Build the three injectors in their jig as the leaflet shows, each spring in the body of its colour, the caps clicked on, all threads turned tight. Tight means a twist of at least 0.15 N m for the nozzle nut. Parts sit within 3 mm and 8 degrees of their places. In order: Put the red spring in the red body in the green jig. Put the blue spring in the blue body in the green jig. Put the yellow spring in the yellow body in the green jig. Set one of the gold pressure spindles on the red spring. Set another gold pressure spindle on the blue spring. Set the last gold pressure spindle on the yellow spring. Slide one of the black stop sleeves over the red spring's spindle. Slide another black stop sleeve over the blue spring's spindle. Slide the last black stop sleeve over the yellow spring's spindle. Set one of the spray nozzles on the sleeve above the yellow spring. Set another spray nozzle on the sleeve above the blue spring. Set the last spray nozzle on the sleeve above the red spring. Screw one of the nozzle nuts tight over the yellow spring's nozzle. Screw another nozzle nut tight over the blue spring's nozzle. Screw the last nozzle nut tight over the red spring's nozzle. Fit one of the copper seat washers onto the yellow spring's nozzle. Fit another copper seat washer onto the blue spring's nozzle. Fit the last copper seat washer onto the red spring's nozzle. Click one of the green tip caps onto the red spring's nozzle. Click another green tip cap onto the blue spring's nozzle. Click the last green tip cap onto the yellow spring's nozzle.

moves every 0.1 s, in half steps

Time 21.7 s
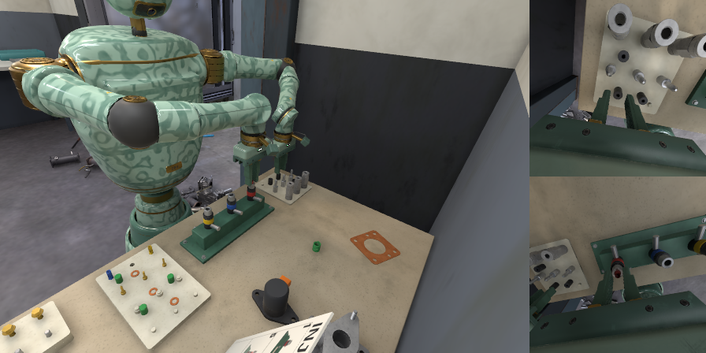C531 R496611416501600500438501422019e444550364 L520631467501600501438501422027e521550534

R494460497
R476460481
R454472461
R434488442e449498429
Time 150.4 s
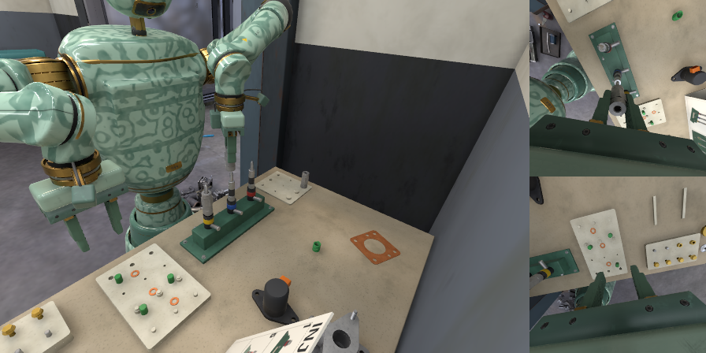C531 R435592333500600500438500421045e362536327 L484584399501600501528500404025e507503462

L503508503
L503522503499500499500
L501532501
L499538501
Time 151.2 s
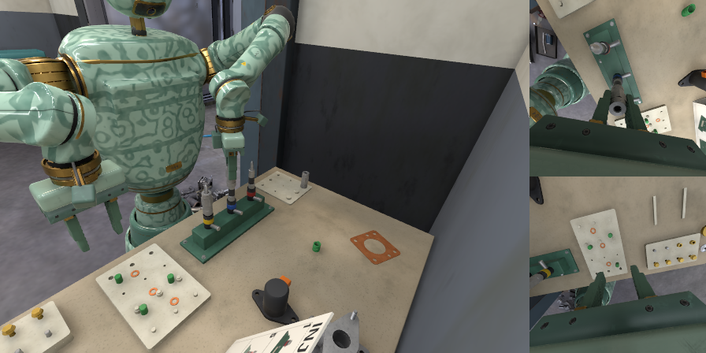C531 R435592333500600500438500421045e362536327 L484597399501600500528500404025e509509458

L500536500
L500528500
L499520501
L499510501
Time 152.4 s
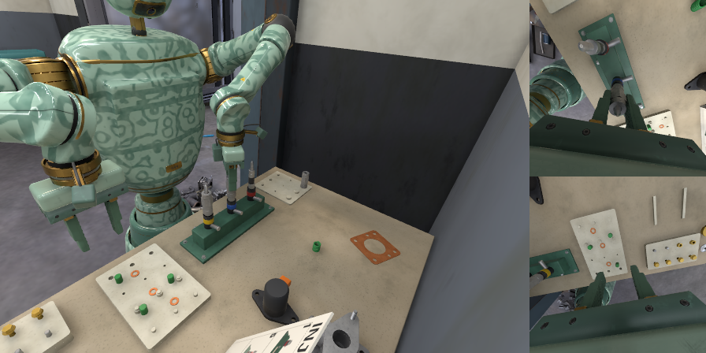C531 R435592333500600500438500421045e362536327 L484606399501600500528500404025e509514455

L500506503
hold
L500500500500508500500
L500500500500546500500
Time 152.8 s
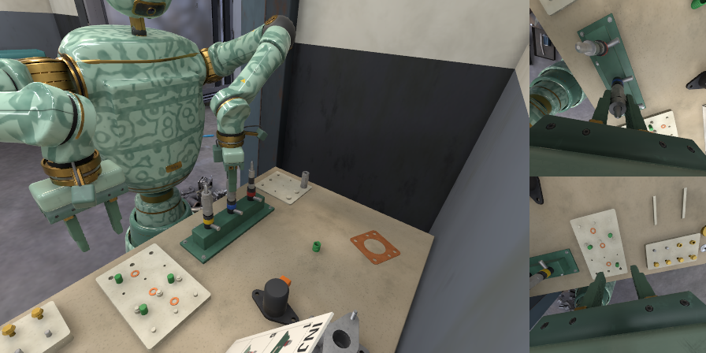C531 R435592333500600500438500421045e362536327 L484606399501600500526500403025e510515455

L500500500500588500500
L500500500500610500500
L500498503500614500500
L500498503500614500500
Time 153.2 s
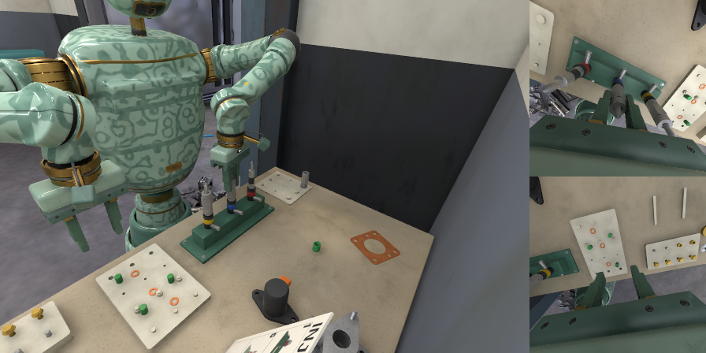C531 R435592333500600500438500421045e362536327 L484606399501600500446501416025e514523457

L500498503500614500500
L500498503500614500500
L500498503500614500500
L503498503500614500500
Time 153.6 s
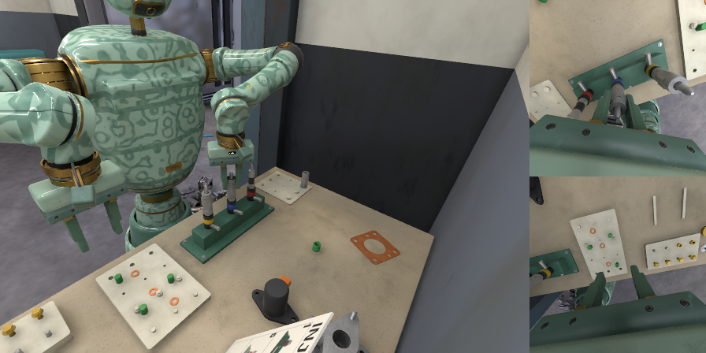C531 R435592333500600500438500421045e362536327 L484606399501600500401501484025e518531459

L503498503500614500500
L503498503499614499500
L504498504499614499500
L504498504500614500500
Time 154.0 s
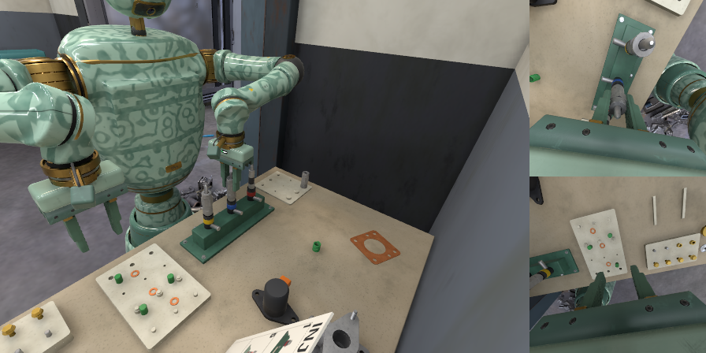C531 R434592333500600500438500421045e362536327 L483607399501600500422500562025e520539460

L504498504499614499500
L506498503499614499500
L506498503499616499500
L506496503499616499500e501542504
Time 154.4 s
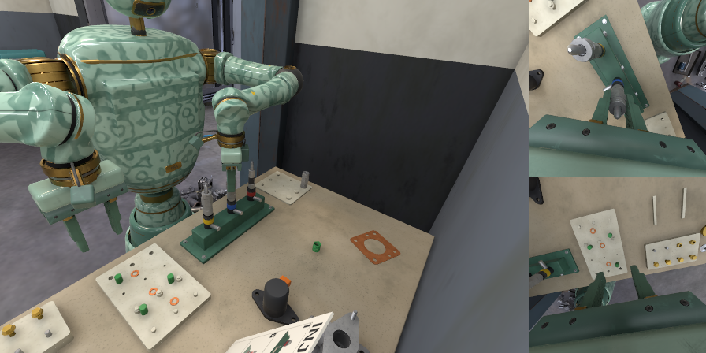C531 R434592333500600500438500421045e362536327 L483607399500600500494500600025e520547461

L506496503499614499500
L507496502499614499500
L507496502499614499500
L507496502499614499500
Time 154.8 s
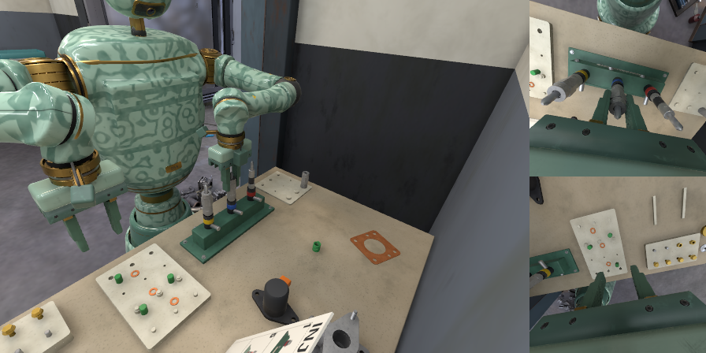C531 R434592333500600500438500421045e362536327 L483607399500600501570499571025e520555461

L507496502497614500500
L507496502497614500500e493542504
L507496502497614500500
L507496502497614500500
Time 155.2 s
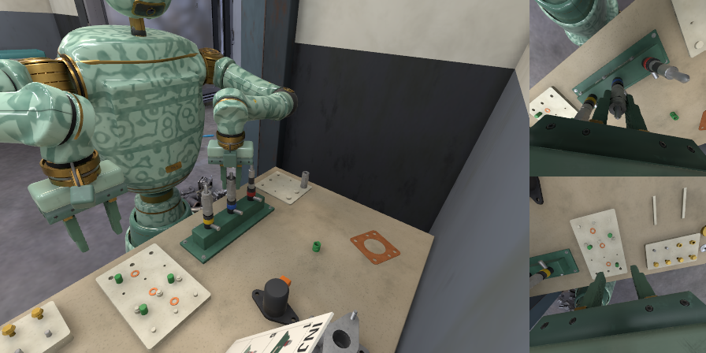C531 R434592333500600500438500421045e362536327 L483607399501600501600499496025e518563461

L507496502497614500500
L506496503497616500500e487540501
L506496503497614500500
L506496503500614500500
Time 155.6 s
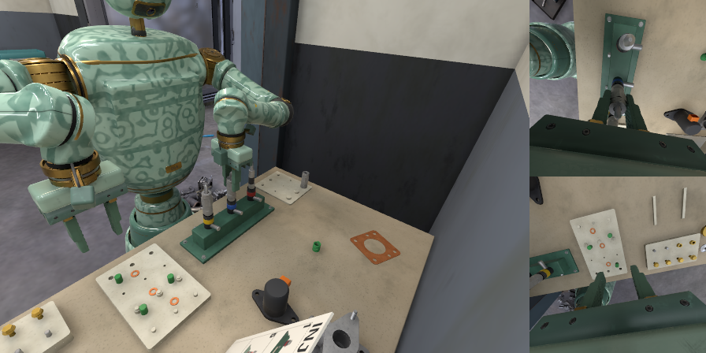C531 R435592333500600500438500421045e362536327 L483607399501600500563500423025e515571461

L506498503500606500511
L506498503500568500500
L500498503500526500500
hold
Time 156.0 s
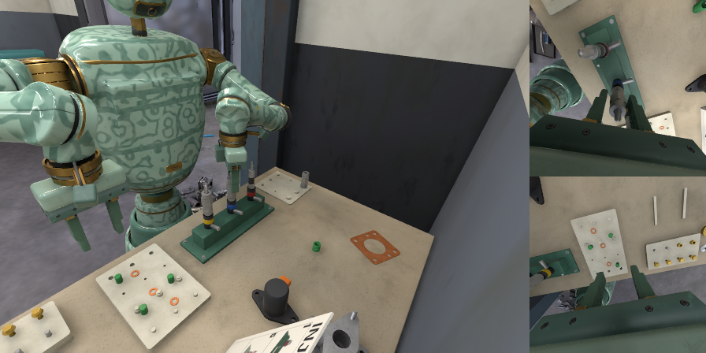C531 R435592333500600500438500421045e362536327 L484606400501600500527500404036e513575461

L497500500500492500500e496504498
L499500501500452500500e503492500
L499498501500410500500
L500498500500390500500
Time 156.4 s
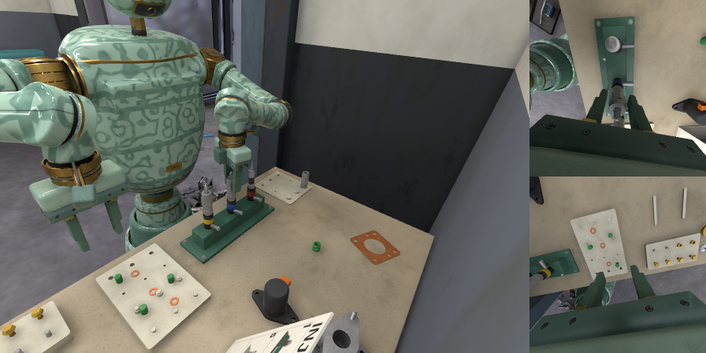C531 R435592333500600500438500421045e362536327 L484606399501600500565499424036e514573461

L500498500500386500500
L497498500500386500500e513466502
L499498501500386500500
L500498500499386501500
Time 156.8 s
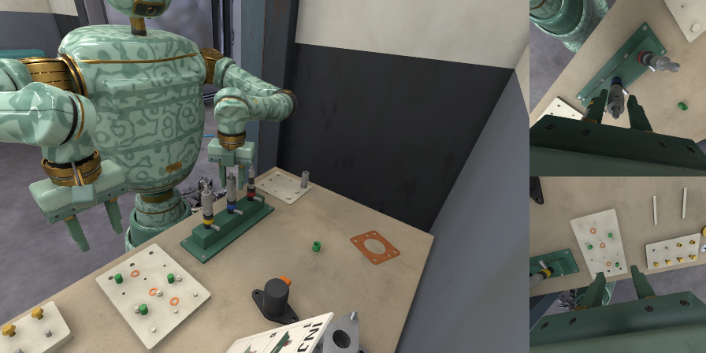C531 R435592333500600500438500421045e362536327 L484606399501600500600499498036e517565461

L500498500499386501500
L500498500500386500500
L499498501501386501500e507468499
L499498501500386500500
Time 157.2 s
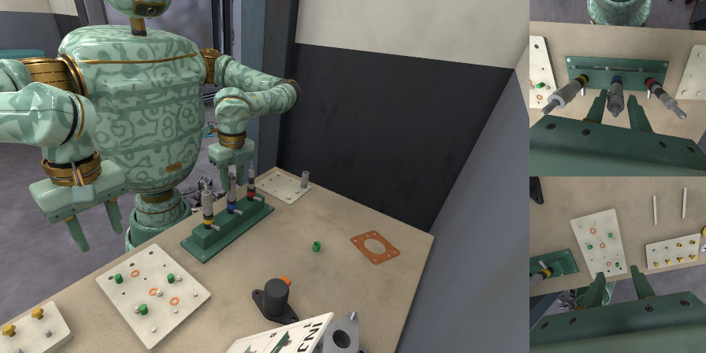C531 R435592333500600500438500421045e362536327 L484606399501600500569499573036e520557461

L499500501500384500500
L499498499499386501500
L499498499499386501500
L499498501501386501500
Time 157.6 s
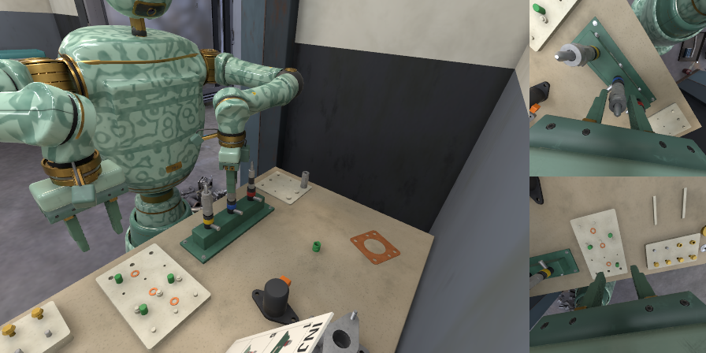C531 R435592333500600500438500421045e362536327 L484606399501600500492500600036e520549461

L499498501501386501500e499466496
L499498501500384500500
L499498501500384500500
L500498500499386501500
